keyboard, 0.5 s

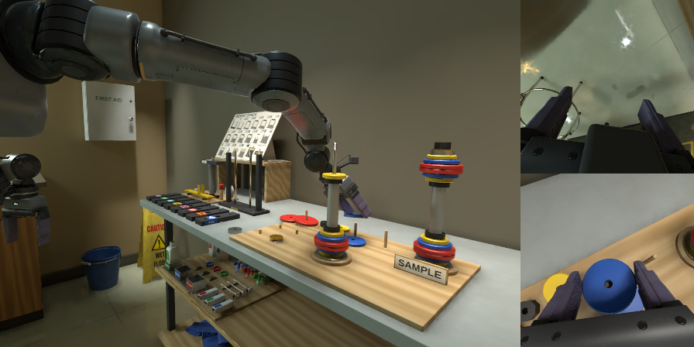R 298 213 848, 62 78 6, 32 -19 -93, 71. L -657 286 781, 0 100 0, 99 0 -16, 94. Base. Camera 309, 0 12 99, 100 -1 0

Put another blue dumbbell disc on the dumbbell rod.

R> a26 r106 s26 i4 q7 x10
